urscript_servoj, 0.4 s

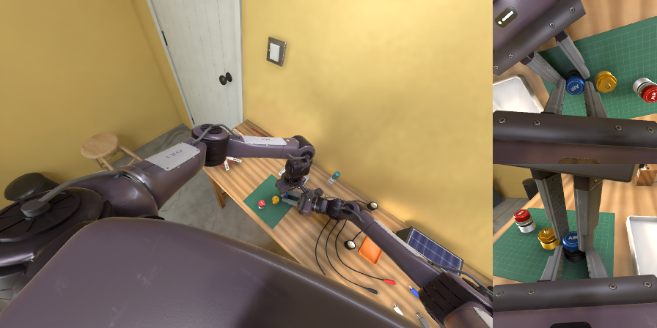R joints 35 33 -71 62 -33 35 -162, 478 -33 17, 11 92 -38, 99 -12 0, 31. L joints 66 3 -94 60 -73 -18 -169, 480 -22 45, 0 0 -100, -72 70 0, 27. Torso joints 834. Base. Camera 123 25 734, 52 21 -82, 37 -93 0
servoj([0.6042, 0.5685, -1.2330, 1.0743, -0.5706, 0.6075, -2.8304]) # right
rq_move(184) # right
servoj([1.1518, 0.0496, -1.6364, 1.0417, -1.2761, -0.3137, -2.9525]) # left
rq_move(193) # left
set_torso([0.834])
set_base([0.000, 0.000, 0.0000])

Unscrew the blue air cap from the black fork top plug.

servoj([0.6048, 0.5641, -1.2349, 1.0680, -0.5695, 0.6091, -2.8320]) # right
rq_move(255) # right
servoj([1.1564, 0.0439, -1.6509, 1.0354, -1.2691, -0.3019, -2.2268]) # left
rq_move(255) # left
set_torso([0.835])
set_base([0.000, 0.000, -0.0002])
